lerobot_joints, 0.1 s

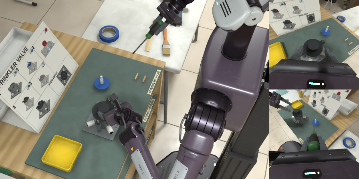R joints 121 117 -120 126 -59 16 -129, 395 -322 274, 47 56 -68, 79 -61 5, 29. L joints 5 50 -39 125 -20 -40 -127, 455 75 160, 63 -43 -64, -57 -82 -1, 76. Torso joints 818. Base. Camera 91 801 1434, 19 -55 -81, -94 -35 1
{"right_j1.pos": 120.7, "right_j2.pos": 117.1, "right_j3.pos": -119.7, "right_j4.pos": 126.4, "right_j5.pos": -58.5, "right_j6.pos": 16.1, "right_j7.pos": -128.5, "right_grip.pos": 26, "left_j1.pos": 4.8, "left_j2.pos": 50.0, "left_j3.pos": -39.2, "left_j4.pos": 125.2, "left_j5.pos": -20.1, "left_j6.pos": -40.2, "left_j7.pos": -127.3, "left_grip.pos": 69, "t1.pos": 817.5, "forward.pos": 0.0, "left.pos": 0.0, "turn_left.pos": 0.0}

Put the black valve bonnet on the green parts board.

{"right_j1.pos": 120.2, "right_j2.pos": 123.5, "right_j3.pos": -119.2, "right_j4.pos": 126.6, "right_j5.pos": -58.2, "right_j6.pos": 16.5, "right_j7.pos": -127.7, "right_grip.pos": 0, "left_j1.pos": 4.8, "left_j2.pos": 49.9, "left_j3.pos": -39.3, "left_j4.pos": 125.0, "left_j5.pos": -20.1, "left_j6.pos": -40.2, "left_j7.pos": -127.4, "left_grip.pos": 69, "t1.pos": 818.3, "forward.pos": 0.0, "left.pos": -0.1, "turn_left.pos": 0.0}
